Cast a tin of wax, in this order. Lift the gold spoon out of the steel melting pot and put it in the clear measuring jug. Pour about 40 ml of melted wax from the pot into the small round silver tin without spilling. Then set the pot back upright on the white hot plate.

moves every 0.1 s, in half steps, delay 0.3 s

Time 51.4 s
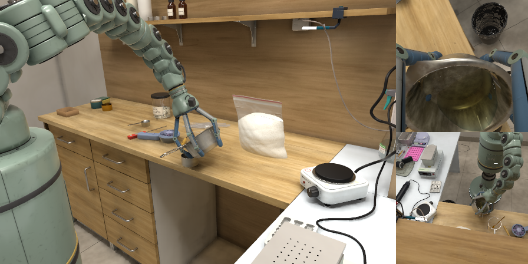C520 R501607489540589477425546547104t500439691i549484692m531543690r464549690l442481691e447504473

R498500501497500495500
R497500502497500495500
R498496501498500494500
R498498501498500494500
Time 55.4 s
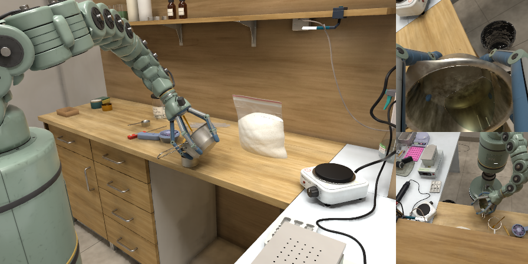C520 R500606490551581470432559543104t500439691i549484692m531543690r464549690l442481691e441511477

R506500498512500516500
R504498495512500516500
R505498497510500515500
R503500498507500510500
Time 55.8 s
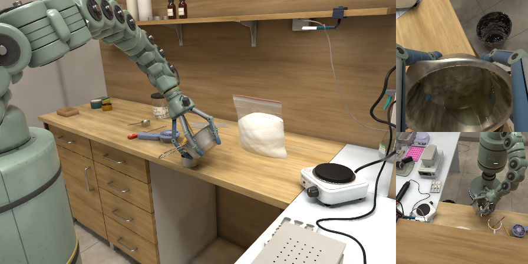C520 R501607489542587476426549546104t500439691i549484692m531543690r464549690l442481691e445506474

R502500499505500507500
hold
R503498500502500503500
hold
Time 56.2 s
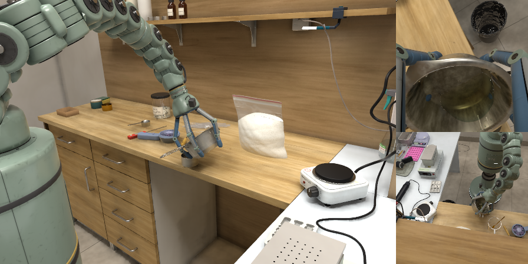C520 R501607489537591480423542548104t500439691i549484692m531543690r464549690l442481691e448502472

R500498500501500502500
hold
R500498500
hold
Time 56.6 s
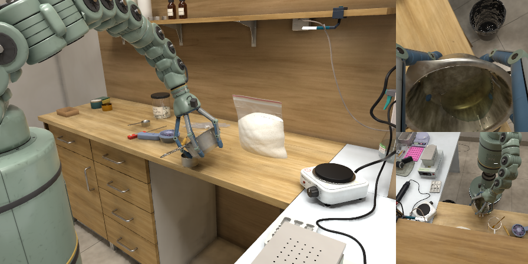C520 R501607489535592481422540549104t500439691i549484692m531543690r464549690l442481691e449502471

hold
hold
hold
hold
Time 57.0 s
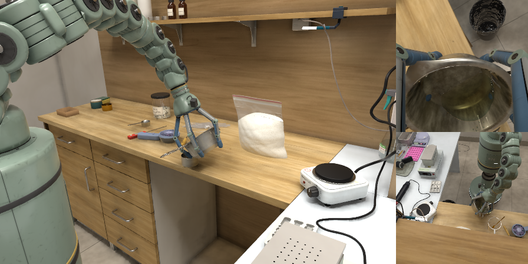C520 R501607489535592481422540549104t500439691i549484692m531543690r464549690l442481691e449502471

hold
hold
hold
hold
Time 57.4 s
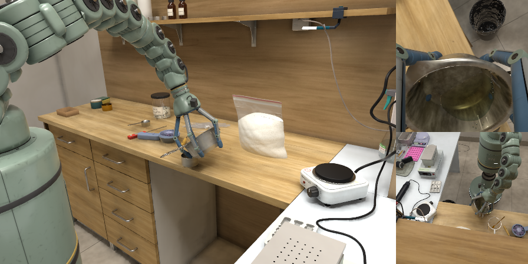C520 R501607489535592481422540549104t500439691i549484692m531543690r464549690l442481691e449502471

hold
hold
hold
hold
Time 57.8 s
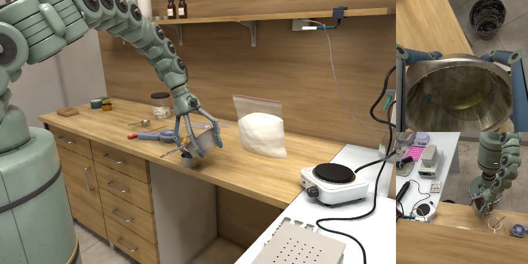C520 R501607489535592481422540549104t500439691i549484692m531543690r464549690l442481691e449502471

hold
R513488494504506499500
R528476485509514499500
R545462473513522498500
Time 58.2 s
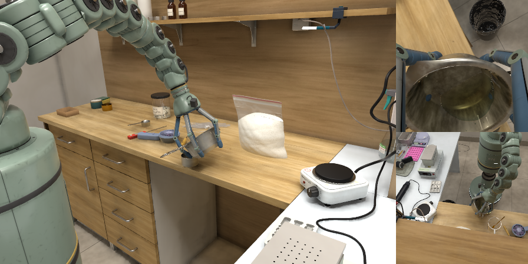C520 R501607489535592481422540549104t500439691i549484692m531543690r464549690l442481691e449502471

R556454465515530497500
R568454457519536496500
R574460455522538497500
R577468456522540497500
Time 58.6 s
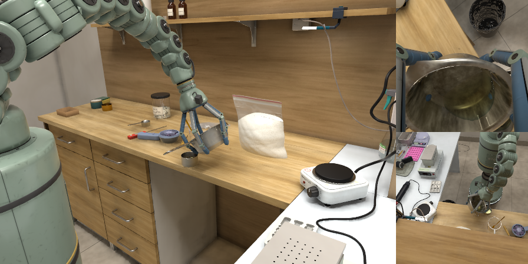C520 R511599484534593485434535566104t500439691i549484692m531543690r464549690l442481691e454495467

R578474457523540494500
R578484457523538494500
R577492456523538494500
R578498455524540496500
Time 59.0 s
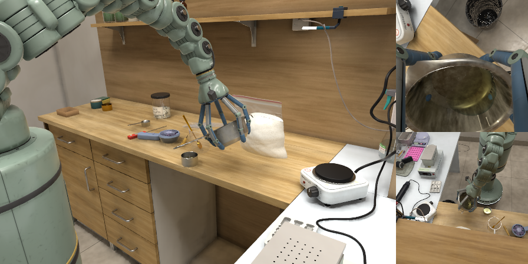C520 R527593475533594491457524587104t500439691i549484692m531543690r464549690l442481691e465490457

R575500454522540497500
R574500453524538496500
R577498456523538494500
R577498456523538494500
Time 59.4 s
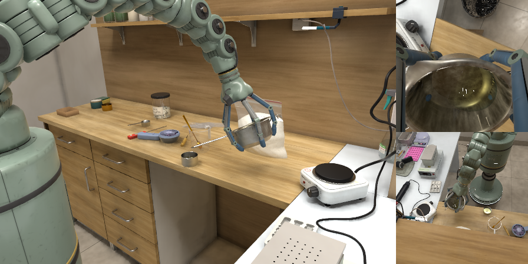C520 R542593467533594496481511598104t500439691i549484692m531543690r464549690l442481691e477491446

R575500457523538494500
R575500454523540494500
R577498456523540494500
R577500456524540493500
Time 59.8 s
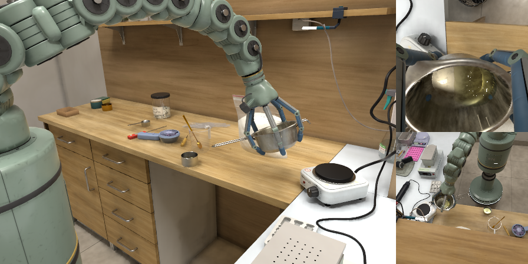C520 R560593456536593502513493599104t500439691i549484692m531543690r464549690l442481691e487496436

R575502457524538493500
R572506464521534492500
R563518468518530495500
R546528482512520496500
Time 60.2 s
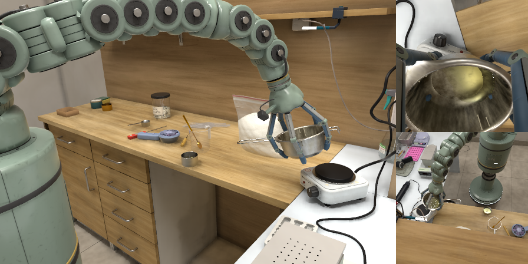C520 R576593447541591506540476589104t500439691i549484692m531543690r464549690l442481691e496504427

R527536493
R513534501
R506524501500500497500
R504508502
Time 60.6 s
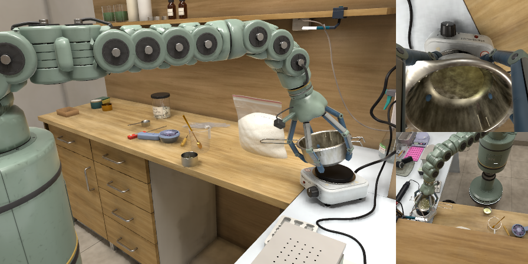C520 R584598444542590508549470582104t500439691i549484692m531543690r464549690l442481691e501521424

R500502503
hold
hold
hold
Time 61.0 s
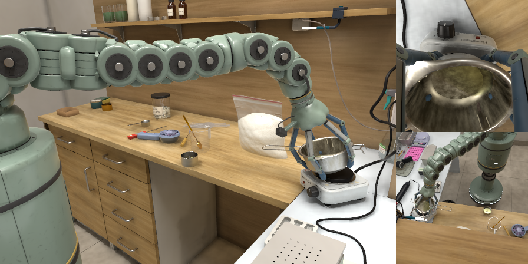C520 R585601444543590508549469581104t500439691i549484692m531543690r464549690l442481691e501524424

hold
hold
R502500499t500517499i477507496m485480497r509488500l519506498
R502498499t500510500i491503499m494491500r505493501l511503500
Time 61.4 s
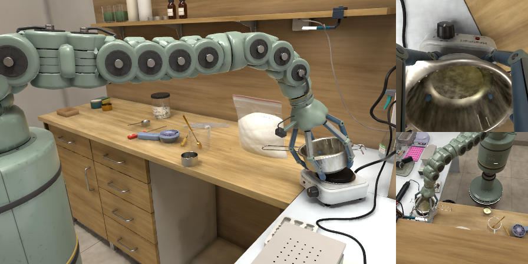C520 R585601444543590508549469581104t500439691i549484692m531543690r464549690l442481691e501523424

R502498496t500500501i507498500m503504501r500500501l501500500
R501498494i509497500m504506501l500500501
R504498495500500497500t500495500i515495499m508511500r497504500l494498500
R505496494t500499500i507498500m505506500r499501500l497499500
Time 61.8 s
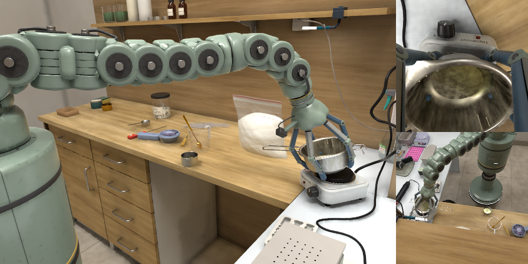C520 R585601444543590508549469581108t500438691i551484692m533545691r463551691l442481691e501524424

R507490495t500494500i507498500m506508500r496505500l494498500
R504498495t500498500i500500501m501501500r499502500l499500500
R504494499t500493500i505498500m502503500r496506500l494498500
R500494497t500499500i501500500m499499500r499501500l498499500
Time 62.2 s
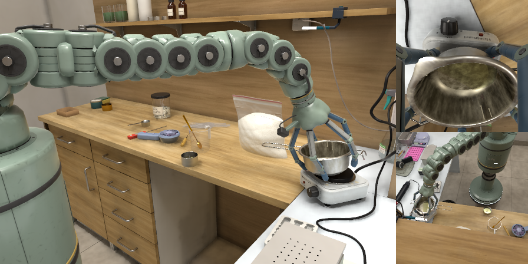C520 R586600443544589508549468581123t500433692i564479691m540555691r461554691l437480692e501524423

R502494499t500495500i506498500m503504500r496505500l494498500
R497492500t500499500i502499500m501501500r499501500l498499500
R494490499t500494500i506498500m504506500r497504500l493498500
R492486499500500503500t500499500i501500500m501502500r500500501l498499500
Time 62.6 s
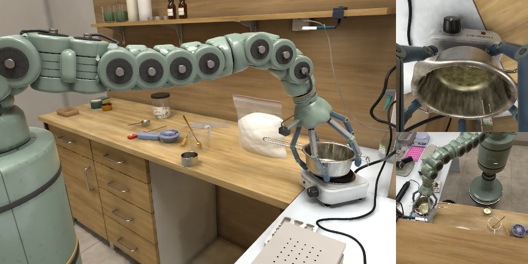C520 R587598442545589508549468581131t500428692i568478692m542557692r457559691l433478692e501526422

R490486497t500494500i506498500m504505500r497504500l494498500
R490488497t500490500i510497500m506508500r494508500l490497500
R492474496t500485500i514495500m509512500r491512500l486495500
R496460498i512496500m507510500r493510500l488496500
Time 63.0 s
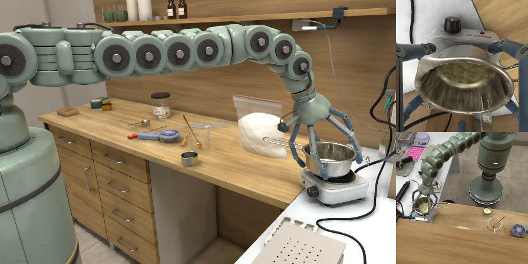C520 R585596442544590508549469581145t500421692i575476692m546563692r454563692l425476692e501518422

R494442499t500493500
R492426499t500498500
R487436499500500500500e486440488
R480462499500500497500e481438484
